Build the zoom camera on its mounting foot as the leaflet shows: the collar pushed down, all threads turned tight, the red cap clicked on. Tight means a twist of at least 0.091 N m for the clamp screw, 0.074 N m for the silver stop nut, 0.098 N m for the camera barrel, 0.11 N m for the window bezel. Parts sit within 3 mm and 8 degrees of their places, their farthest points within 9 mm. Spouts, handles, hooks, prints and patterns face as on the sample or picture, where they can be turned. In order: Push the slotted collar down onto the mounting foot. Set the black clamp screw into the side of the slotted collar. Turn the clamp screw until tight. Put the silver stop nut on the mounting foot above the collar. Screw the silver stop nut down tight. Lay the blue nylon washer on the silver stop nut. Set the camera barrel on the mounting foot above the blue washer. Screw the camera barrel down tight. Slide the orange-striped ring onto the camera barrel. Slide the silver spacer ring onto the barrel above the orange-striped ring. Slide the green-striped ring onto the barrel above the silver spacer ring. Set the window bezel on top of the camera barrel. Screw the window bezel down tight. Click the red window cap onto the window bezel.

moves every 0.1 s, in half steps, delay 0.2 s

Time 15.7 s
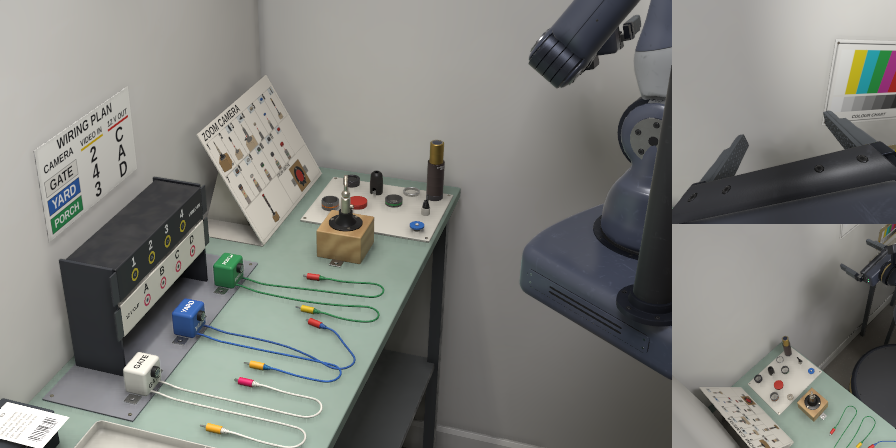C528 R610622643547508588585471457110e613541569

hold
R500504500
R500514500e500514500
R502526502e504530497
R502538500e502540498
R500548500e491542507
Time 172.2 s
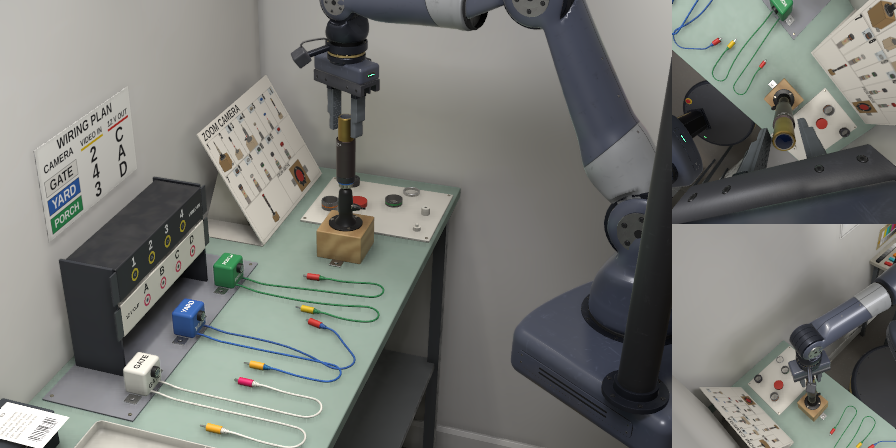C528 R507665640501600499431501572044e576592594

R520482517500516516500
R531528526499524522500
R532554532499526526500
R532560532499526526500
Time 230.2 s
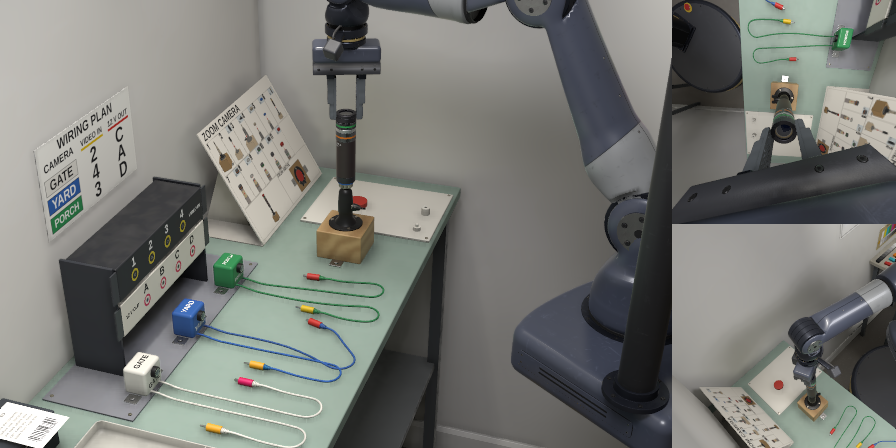C528 R507661640501600499401502517034e576592594

R502500498500600500500
R502500498500600500500
R502500498500598502500
R502500498500600502500
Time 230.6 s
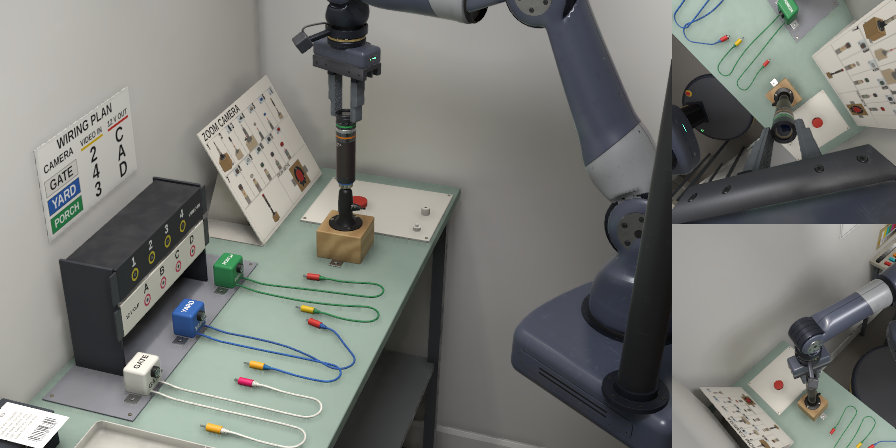C528 R507661640501600499447501585034e576592594

R502500498500594500500
R502500498500568500500
R502500498498540500500
R502500498498524500500
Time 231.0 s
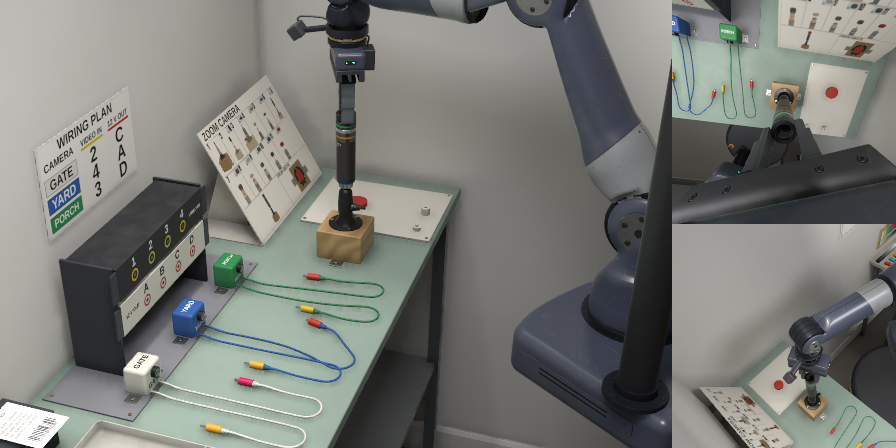C528 R507661640501600499506501600034e576591593

R502500498500522500500
R502500498500522500500
R502500498500522500500
R502500498500520500500
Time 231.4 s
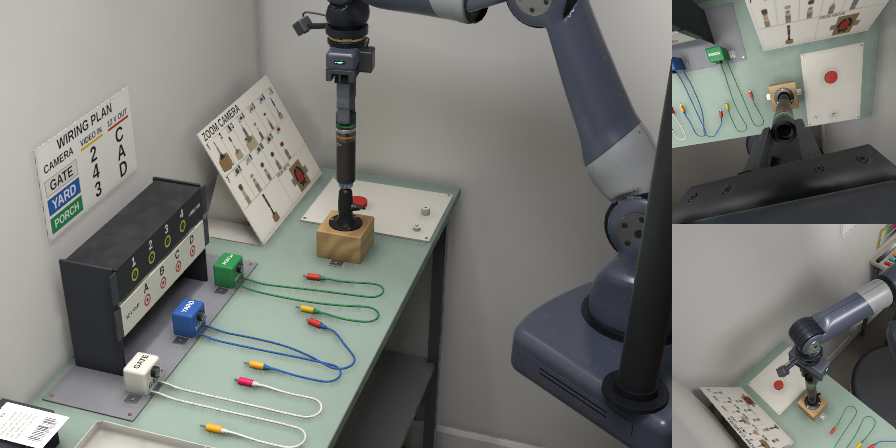C528 R507661640501600499526500596034e576591593

R502500498500518500500
hold
hold
hold
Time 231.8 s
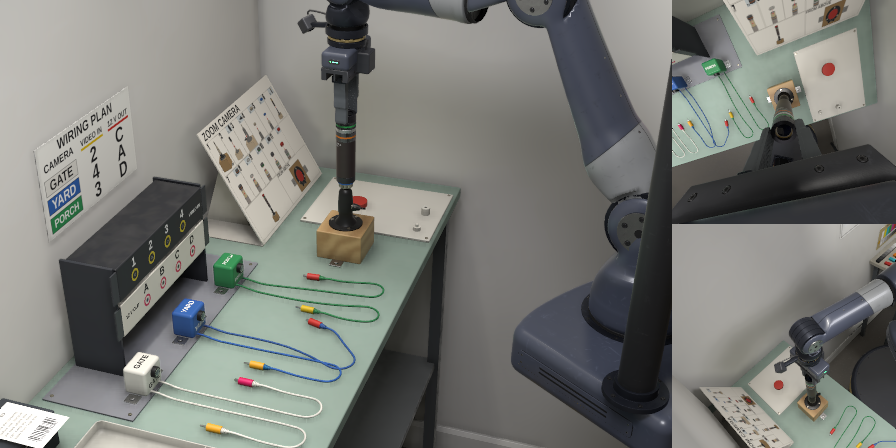C528 R507661640501600499540500592034e576591593

R502500500498500500511
hold
R502498500
hold
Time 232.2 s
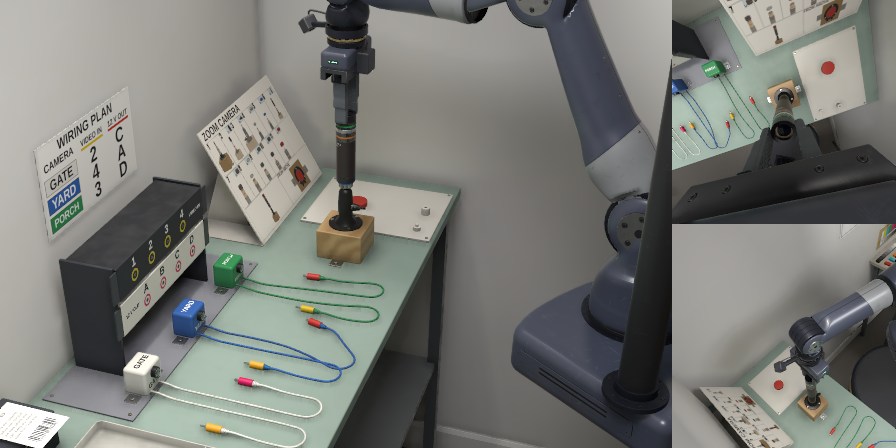C528 R507662640502600499540501592043e576592594

R502498500502482502500
R502498500502446502500
R502498498500416500500
R502498498500398500500
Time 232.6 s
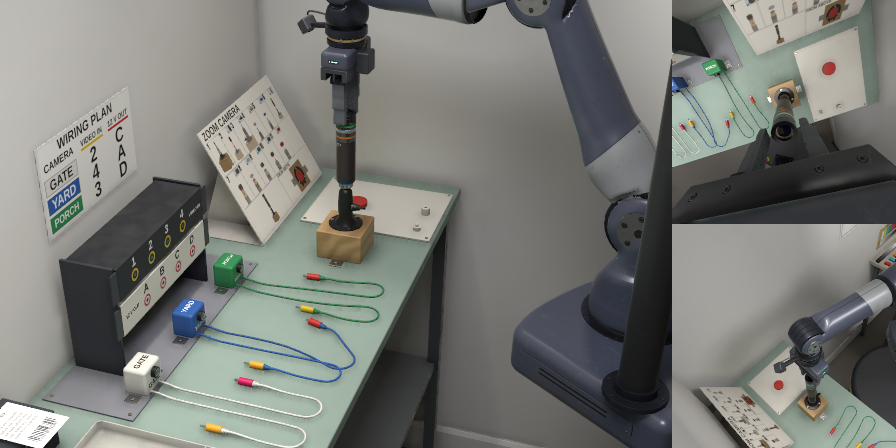C528 R507661640501600499530501595045e576591593

R502498500500388500500
R504498501502386500500
R502500500502384500500
R502498498500386500500
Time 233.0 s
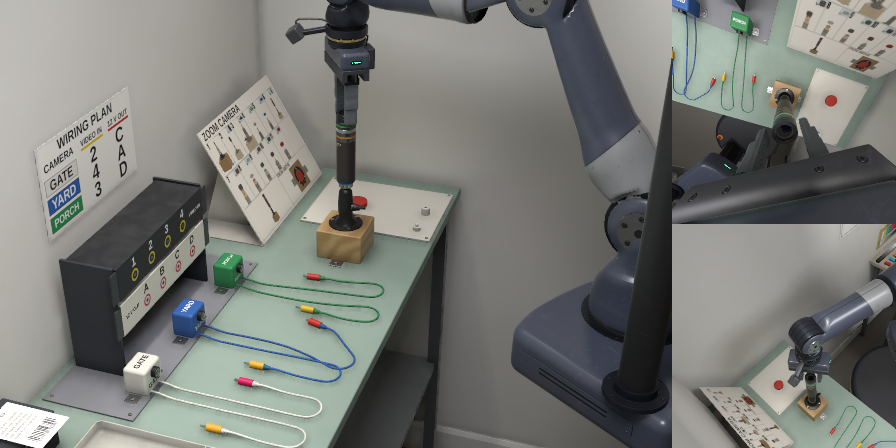C528 R507661640501600499453502589045e576591594

R502498500500386500500
R502498500500384500500
R502498500500384500500
R502498498500386500500
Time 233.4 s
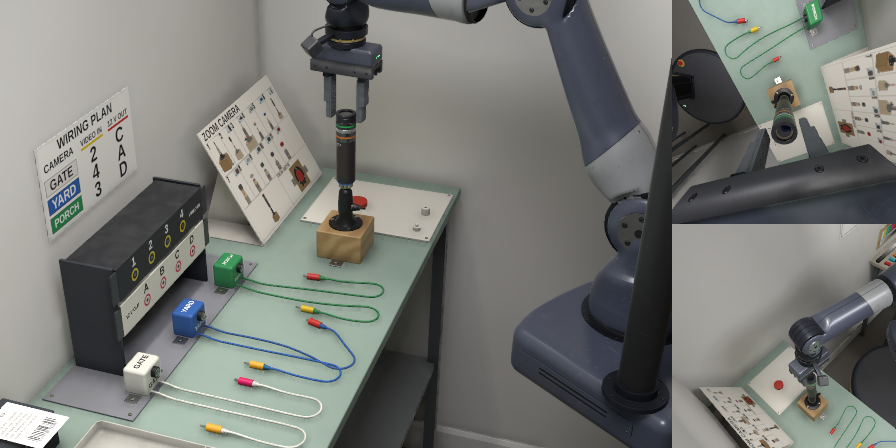C528 R507661640501600499402501522045e576592594

R504498499500386500500
R504500499500386500500
R502500500500386502500
R502498500500386502500
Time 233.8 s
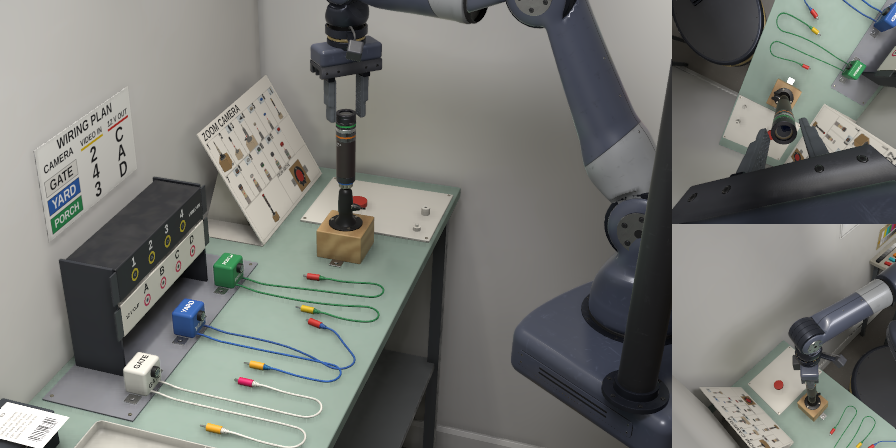C528 R507661640501600499421500439045e576591594

R502498500502388500500
R502498500502386500500
R502498500502386500500
R502498500500386500500
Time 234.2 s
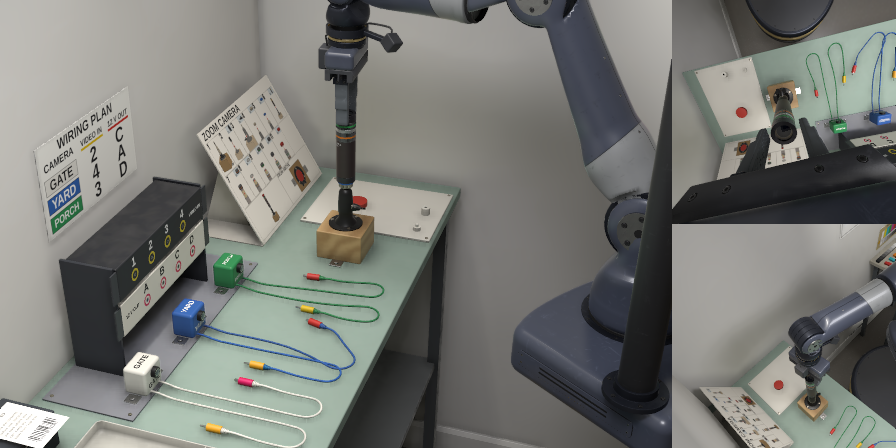C528 R507661640501600499506499400045e576591594

R502498498500386500500
R502500498502386500500
R502498498502384500500
R502498500500384500500
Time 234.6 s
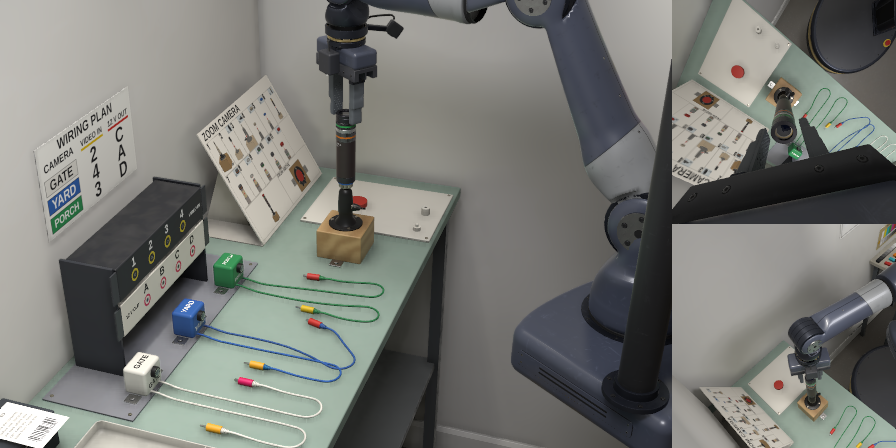C528 R507661640501600499580499440045e576591593

R504498501500386500500
R504498501500386500500
R502498500500392502500
R502500500500408502500
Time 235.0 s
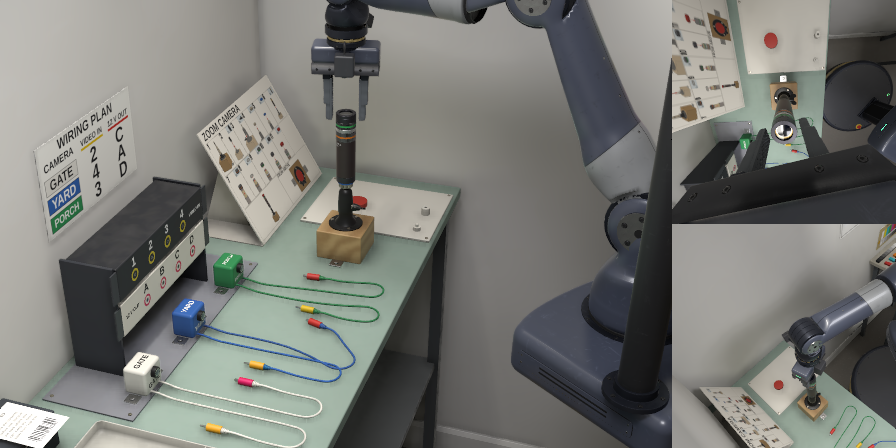C528 R507661640501600499599499512045e576592594

R502498498502432500500
R502498498502458500500
R502498500500478500486
hold
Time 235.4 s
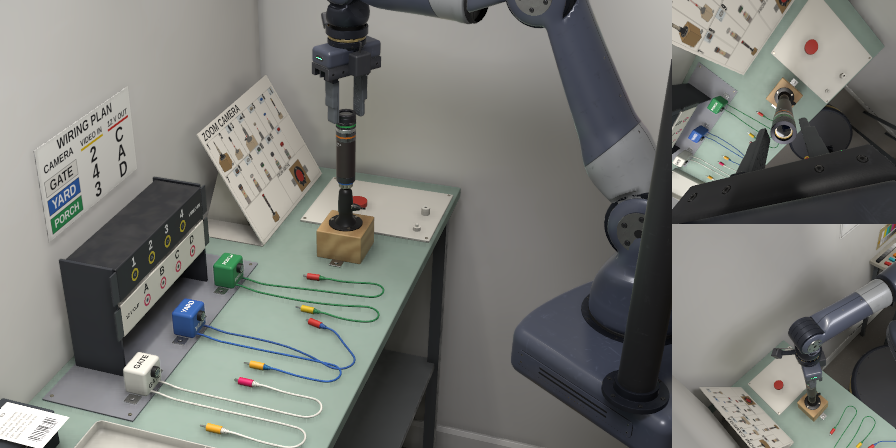C528 R507661640501600499574500567045e576591593

hold
hold
hold
R502500498500500500497
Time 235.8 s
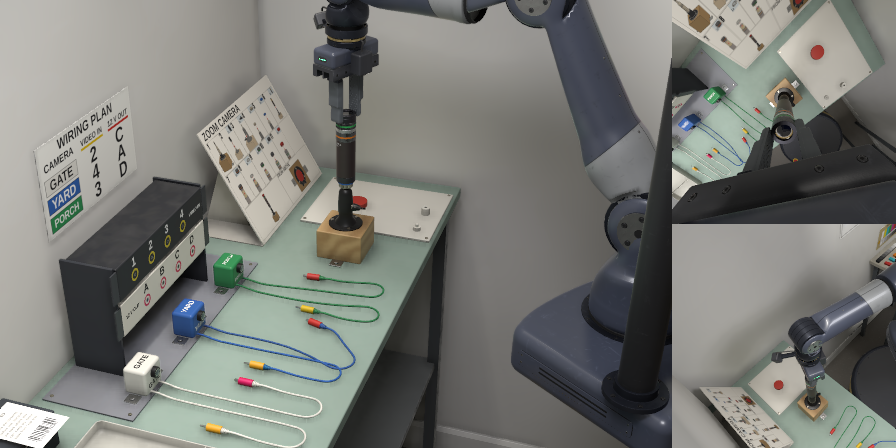C528 R507661640501600499570500572033e576592594

R502500498500500500497
R502500498500500500497
R502500498500500500497
R502500498500506500500
R502500498500532502500
R502500498500562502500
R502500498498582500500
R502500498498594500500
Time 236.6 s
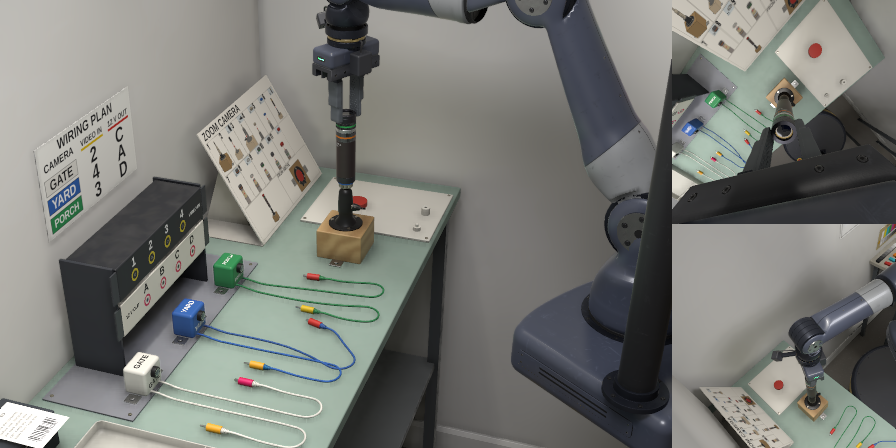C528 R507661640501600499585500553033e576591593

R502500498500600500500
R502498500500474500500
R502498500500432500505
hold
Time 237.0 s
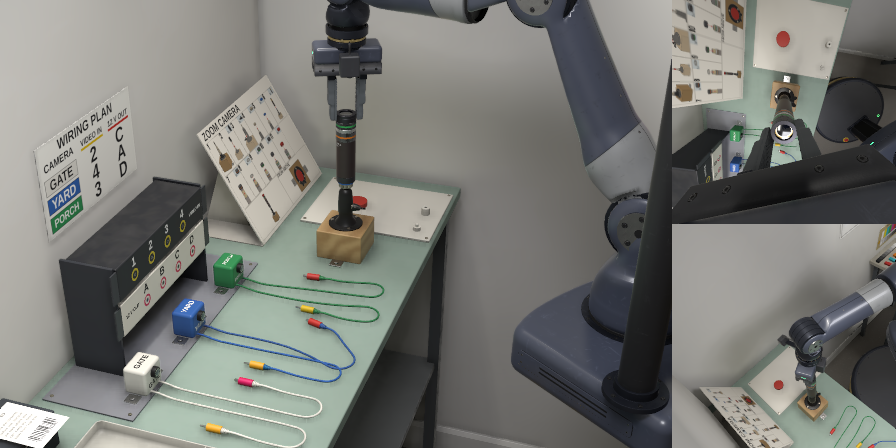C528 R507661639501600500600499503034e576591593

hold
hold
R502498500500518500500
R502498500500536500500
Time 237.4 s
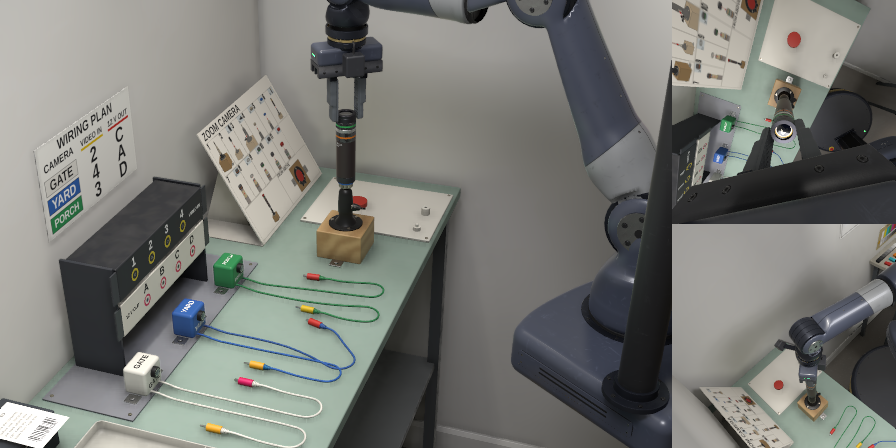C528 R507661640501600499595499531033e576591593

R502498500500542500500
R502498500500542500500
R502498500500538500500
R502498500500532500500
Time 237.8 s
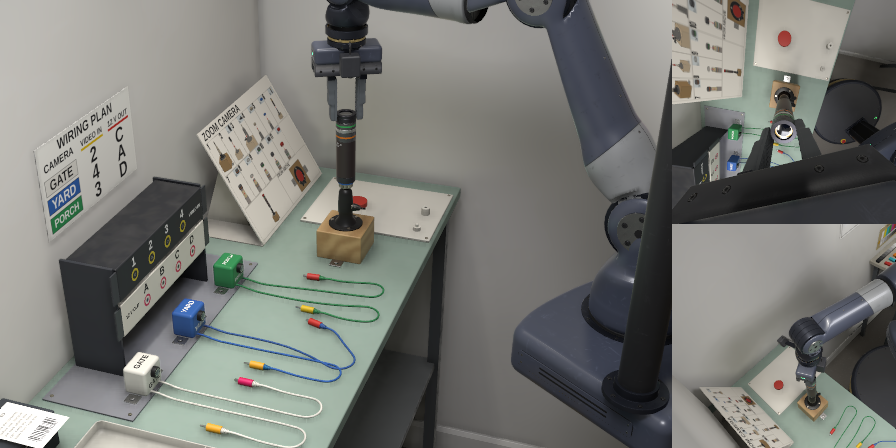C528 R507661639501600499600499503033e576591593

R502498500500520500500
hold
hold
R502498500500504502513
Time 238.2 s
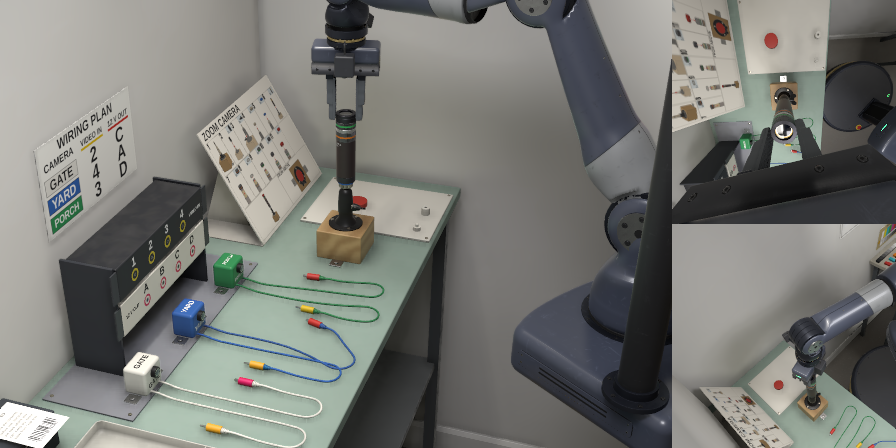C528 R507661640501600499599499489034e576592593

hold
hold
hold
hold
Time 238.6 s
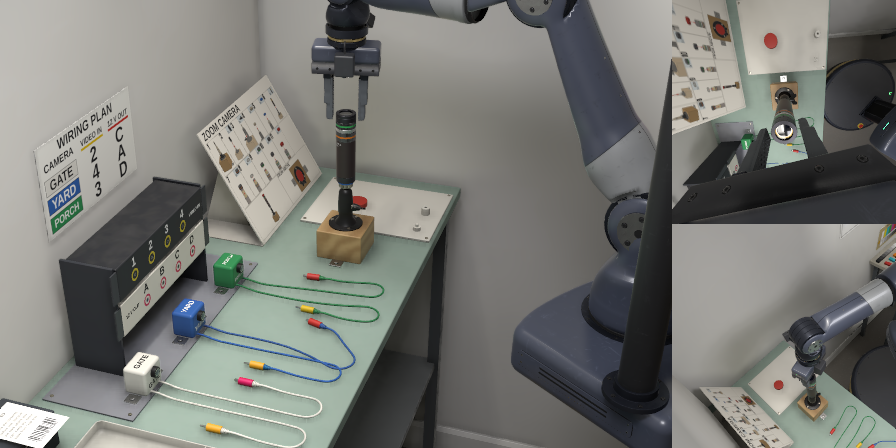C528 R507661640501600499599499488047e576591593

hold
R504478499
R504458501500506500509
R507456509499534506500
R512466520500566512500
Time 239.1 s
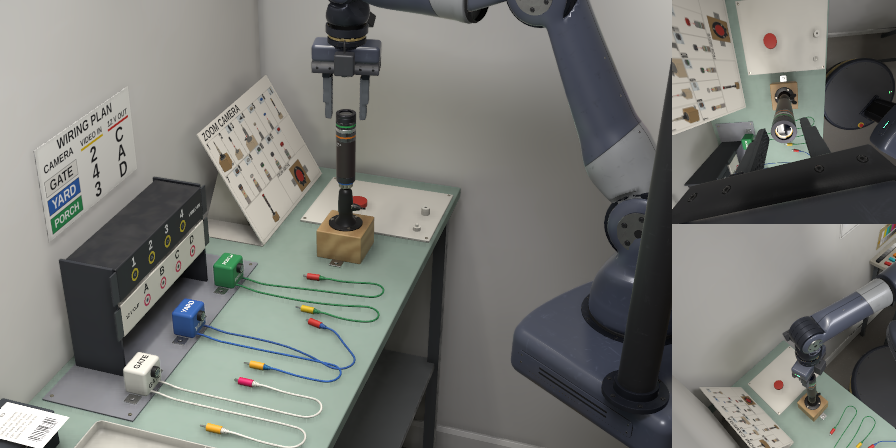C528 R507658640501600499599499487047e577591593

R517478526498586514500
R517492526496592516500
R517500526492594517500
R517498526490594519500
